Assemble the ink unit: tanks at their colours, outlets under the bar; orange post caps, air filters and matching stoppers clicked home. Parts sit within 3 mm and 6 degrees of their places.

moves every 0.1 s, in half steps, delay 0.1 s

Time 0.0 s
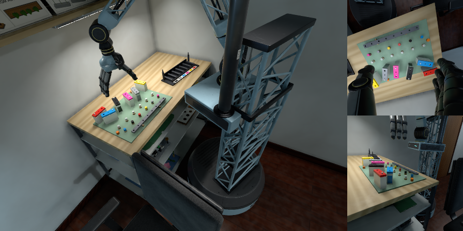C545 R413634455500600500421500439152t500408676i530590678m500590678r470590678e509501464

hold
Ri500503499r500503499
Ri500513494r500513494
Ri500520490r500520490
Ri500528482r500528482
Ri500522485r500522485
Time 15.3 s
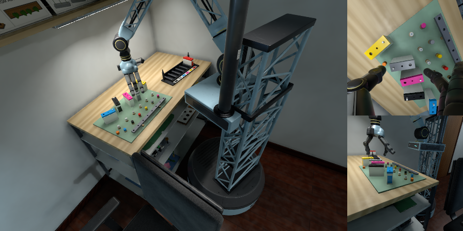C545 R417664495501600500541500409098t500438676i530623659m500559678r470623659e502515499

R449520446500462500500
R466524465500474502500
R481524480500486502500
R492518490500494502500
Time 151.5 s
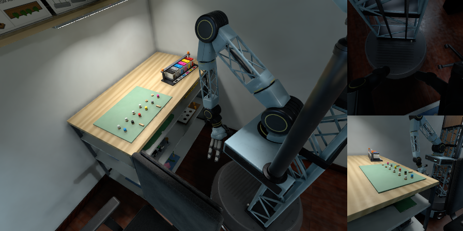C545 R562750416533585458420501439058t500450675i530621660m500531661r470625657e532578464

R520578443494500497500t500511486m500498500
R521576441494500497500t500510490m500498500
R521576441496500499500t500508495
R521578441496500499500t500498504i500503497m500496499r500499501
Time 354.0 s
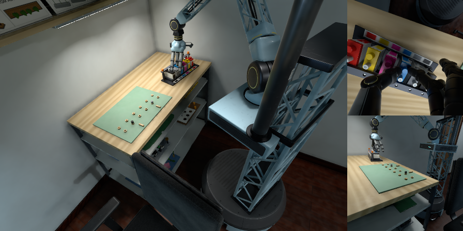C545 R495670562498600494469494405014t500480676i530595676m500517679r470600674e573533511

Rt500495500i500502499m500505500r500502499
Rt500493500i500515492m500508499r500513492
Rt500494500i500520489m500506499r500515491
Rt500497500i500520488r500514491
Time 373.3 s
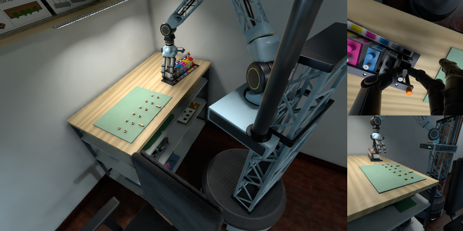C545 R480670545497600494469494405011t500482675i530594676m500516677r470595676e563530506

R500500500
Rt500499500m500501500
Rt500499500
Rt500497500m500503500
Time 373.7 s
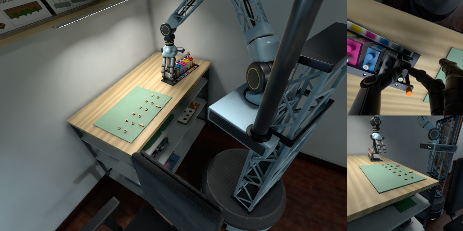C545 R480670545497600494469494405014t500480675i530594676m500518677r470595676e563531506

Rt500494500i500510495m500505500r500510495
Ri500519489r500519489
Ri500520489m500504500r500520488
R500498500i500519487r500517488
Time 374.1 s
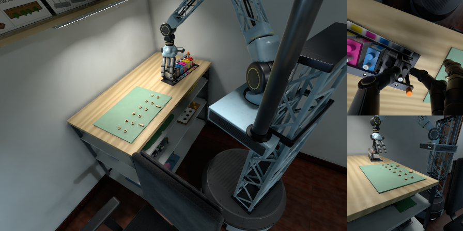C545 R480670545497600494469494405023t500475675i530606670m500522677r470608670e563531506

R500492500i500513491r500512491
R500480500i500509493m500501501r500509493
R500466500
R500462500i500502498
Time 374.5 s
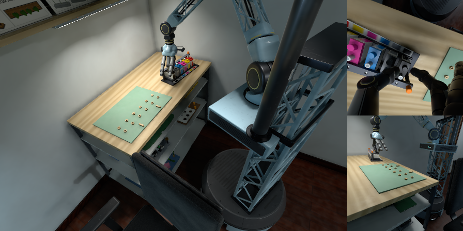C545 R480667545497600494469494405026t500474675i530623658m500524678r470623658e563530505

R500468500i500501499
R502480500
R500490500i500503497
hold
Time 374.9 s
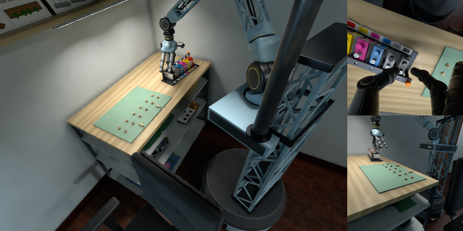C545 R480662545497600494469494405027t500474675i530623659m500524678r470624657e565527503

hold
hold
Rt500501501i500502498r500499501
Rt500518500i500485512m500497503r500486511
Rt500539500i500445529m500493506r500442531
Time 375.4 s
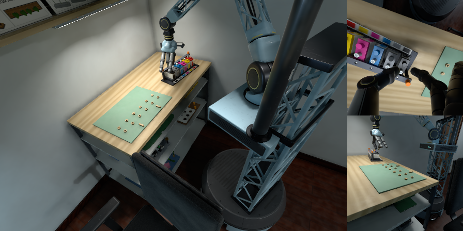C545 R480662545497600494469494405026t500474676i530622660m500524679r470624658e565527503

Rt500560489i500410530m500489509r500406532
Rt500559482i500418520r500409521
Rt500542482i500445505
Rt500529484i500479500m500486500
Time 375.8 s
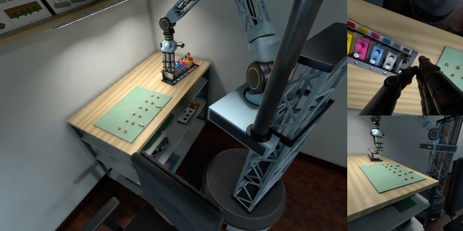C545 R480662545497600494469494405000t500519676i530536692m500533690r470535692e565527503

Rt500522485i500487498m500483499r500484497
Rt500512491i500486493m500476494r500487493
Rt500499496i500484478m500468477r500488478
Rt500482499i500493456m500474455r500497456
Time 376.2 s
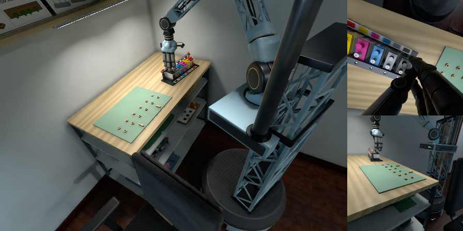C545 R480662545497600494469494405000t500522675i530513687m500536690r470509686e565527503

Rt500478500i500505453m500482449r500507454
Rt500474505i500510467m500483457r500509468
Rt500481506m500483467r500508487
Rt500491501i500505497m500498488r500506497
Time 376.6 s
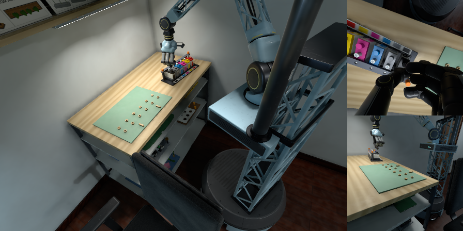C545 R480662545497600494469494405000t500502674i530511638m500518642r470510638e565527503

Rt500497500i500502496m500499495r500504496
R498500500502500498500i500501496m500499497r500502496
R492500499507500495500t500500501m500498498
R480498496516500493500m500498498e471490483
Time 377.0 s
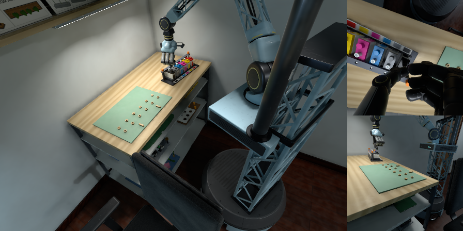C545 R480662545498600495469495405000t500498675i530514633m500517634r470514633e565526503

R464498498530500489500t500501501e452488473
R450498497541500485500e435492466
R438498495546500484500t500501500e422500468
R438500497543500485500t500501500e420508471
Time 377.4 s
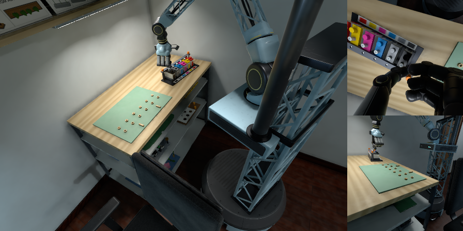C545 R472661545507598517470518406000t500498676i530514633m500516633r470514633e555525498

R451506499530500491500t500502500m500499499e431510475
R467512500e454510486
R484510501
R496512501
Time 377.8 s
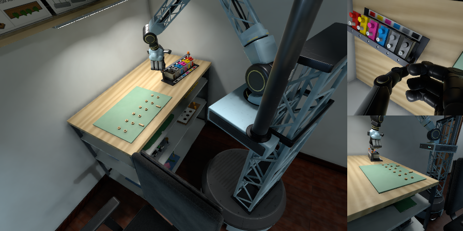C545 R463663545512594533471535411000t500500676i530514633m500515632r470514633e542527494

R500518500502498500500
R500520498
R500520498
R500514500t500500501
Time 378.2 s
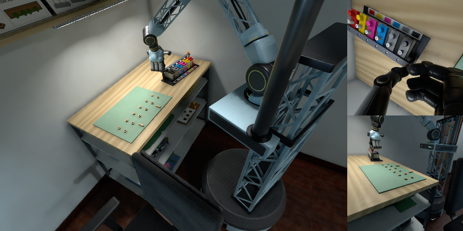C545 R463664545511593534472536411000t500499675i530514633m500515632r470514633e540528494

R500498502t500501501
R503484505
R510482512
R522488522
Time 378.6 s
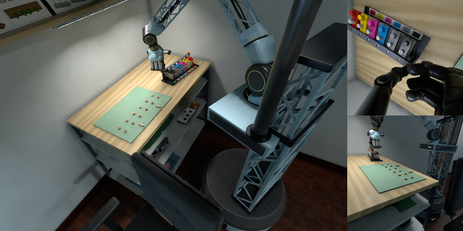C545 R463662546512593534472536411000t500500676i530514633m500515632r470514633e541527493

R535498541
R549500557
R563498570e542502524
R567498577e548504527
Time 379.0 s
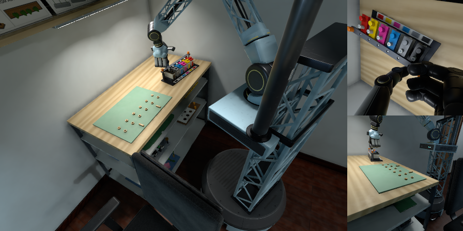C545 R471662555512593534472536411000t500500676i530514633m500515632r470514633e546526495

R569498579e546506527
R569498579e544506524
R569498579e542508524
R569498579e542510524
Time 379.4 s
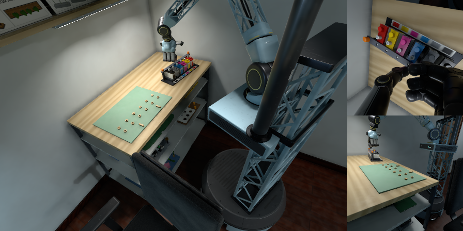C545 R486661571512593534472536411000t500500676i530514633m500515632r470514633e556527500

R569498579e542510524
R569496579e540512524
R569498579e540516524
R567500577e538518525
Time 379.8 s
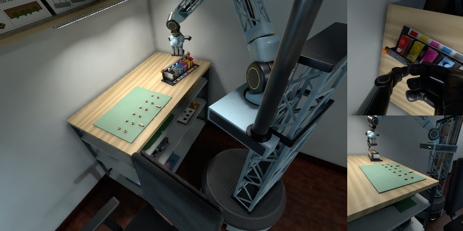C545 R500661588512594533472535411000t500500676i530514633m500515632r470514633e565529505

R561502570e534520524
R551504558e527518521
R534510539e518516515
R520510524
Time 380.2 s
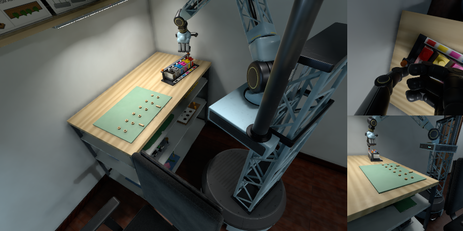C545 R512662602512594533472535411000t500500676i530514633m500515632r470514633e573533511

R508508510
R502510502
R500518500
R498522498
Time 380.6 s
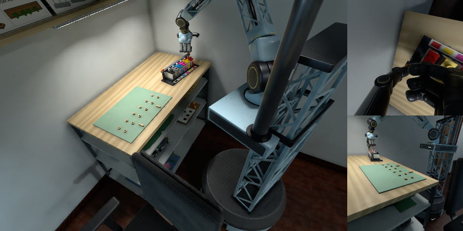C545 R514664604511593534472536411000t500500676i530514633m500515632r470514633e574535512

R500520498
R500514498
R500498500
R499484496
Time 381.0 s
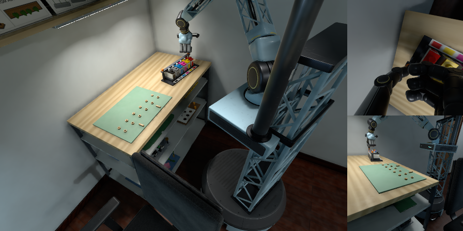C545 R514664604511593534472536411000t500500676i530514633m500515632r470514633e573535512

R499480486
R497488469
R495502448
R492512442
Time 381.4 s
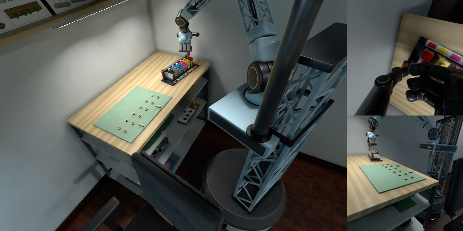C545 R513662600511593534472536411000t500500676i530514633m500515632r470514633e574532510

R494516454
R498518475
R499514492
hold
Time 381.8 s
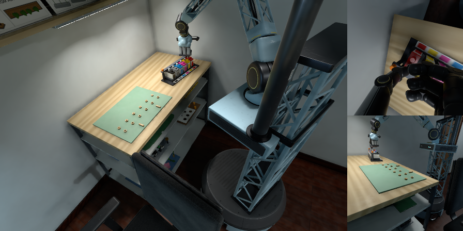C545 R512665592511593534472536411000t500500676i530514633m500515632r470514633e572529506

hold
hold
R500504500
R500508500
R500518500
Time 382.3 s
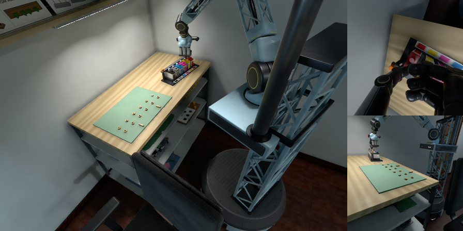C545 R512665591511593534472536411000t500500676i530514633m500515632r470514633e571529507

R500524500
R500524498
R500520498
R500502498e508504503
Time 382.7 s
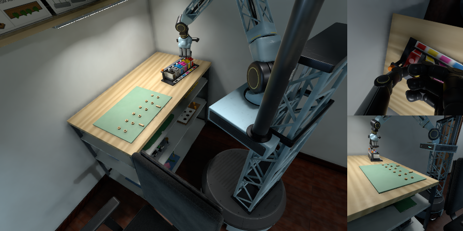C545 R512667592511593535472536411000t500500676i530514633m500515632r470514633e571530507

R497486495e511496498
R480482476
R462486452
R462500452
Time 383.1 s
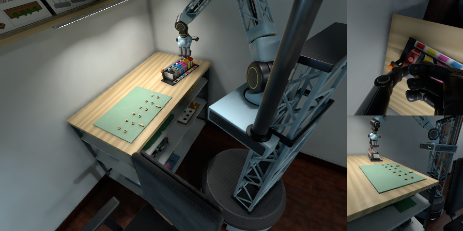C545 R511665590511593534472536411000t500500676i530514633m500515632r470514633e571529506

R477506471
R492510488
R496510497
R500518500
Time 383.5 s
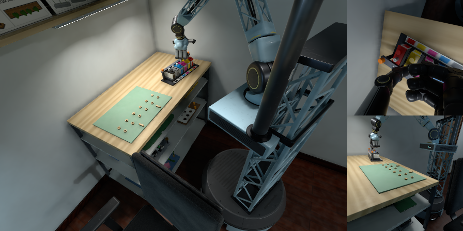C545 R505665583512593534472536411000t500500676i530514633m500515632r470514633e567527504

R500524500
R500524498
R500520500
R502502500
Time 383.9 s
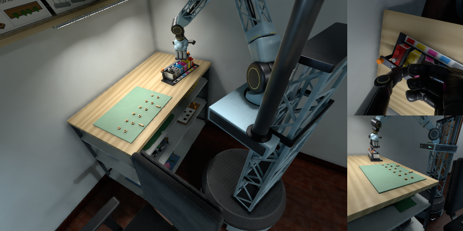C545 R505667583511593535472536411000t500500675i530514633m500515632r470514633e566528504

R497484495
R478482476
R459486454e482490487
R459502456
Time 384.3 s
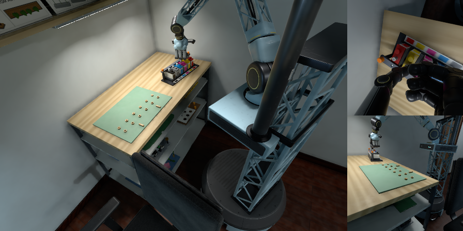C545 R503665581511593534472536411000t500500676i530514633m500515632r470514633e566526503

R476508473
R492510488
R497510495
R500518500
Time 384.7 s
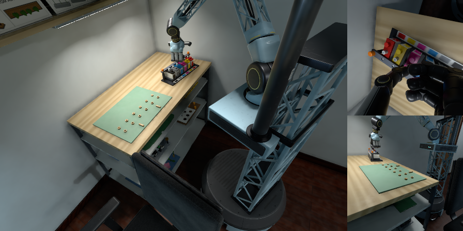C545 R497666574512593534472536411000t500500676i530514633m500515632r470514633e563526501

R502524500
R502524500
R500518500
R500502500t500499501
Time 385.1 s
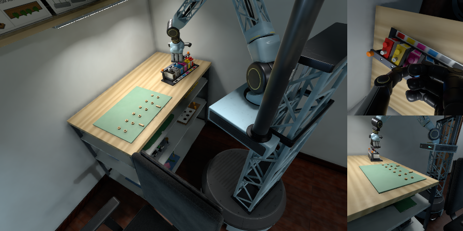C545 R497667574511593535472536411000t500501675i530514633m500515632r470514633e562526502

R497484495
R478482476
R461488454
R461500454
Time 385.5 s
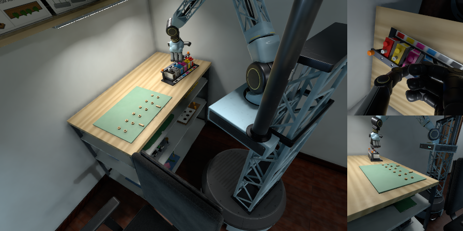C545 R496665572511593534472536411000t500500676i530514633m500515632r470514633e561525500

R475506471
R490510486
R497512495
R500518500
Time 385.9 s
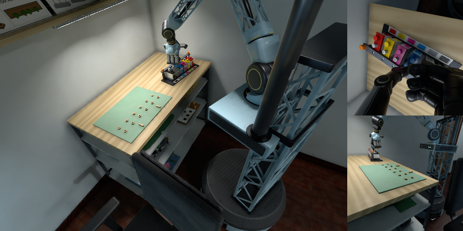C545 R490665565512593534472536411000t500500676i530514633m500515632r470514633e557525498

R500524500
R500524500
R500518500t500500501
R500502500e507504505
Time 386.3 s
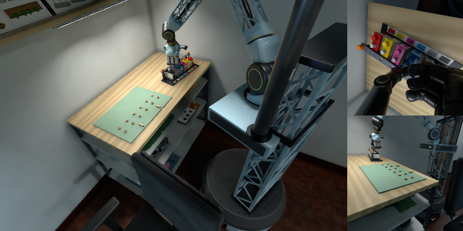C545 R490667565511593535472536411000t500500675i530514633m500515632r470514633e556525499

R497484495
R478482476
R461486454
R461502454
